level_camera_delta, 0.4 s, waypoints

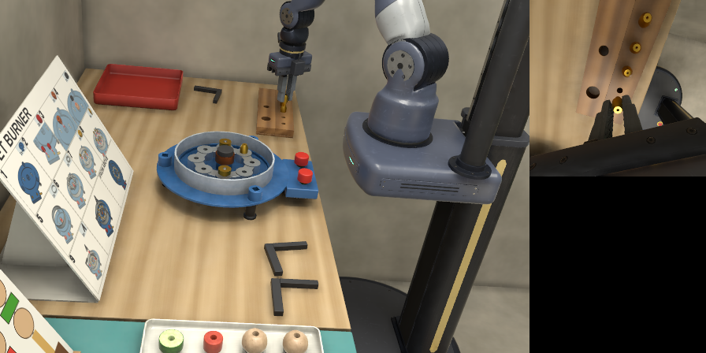R 125 613 1467, 0 100 0, 83 0 56, 16. Base. Camera 701, 6 51 86, 99 -11 0

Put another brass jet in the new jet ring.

R397458411500451500484 B500500500
